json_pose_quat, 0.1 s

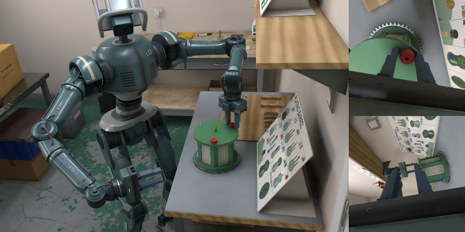R 565 -238 185, 27 96 -1, -1 -1 -100, 30. L 486 196 158, 0 0 -100, 100 6 0, 34. Base. Camera 1310 -680 905, -71 50 -50, 62 78 -8
{"right": {"position": [0.565, -0.238, 0.185], "rotation": [0.698, -0.703, 0.100, -0.093], "gripper": 0.030}, "left": {"position": [0.486, 0.196, 0.158], "rotation": [0.000, -0.684, -0.729, 0.000], "gripper": 0.034}, "base": [0.000, 0.000, 0.000]}

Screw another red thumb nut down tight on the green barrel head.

{"right": {"position": [0.565, -0.239, 0.185]}, "left": {"rotation": [0.001, -0.494, -0.869, 0.000]}}
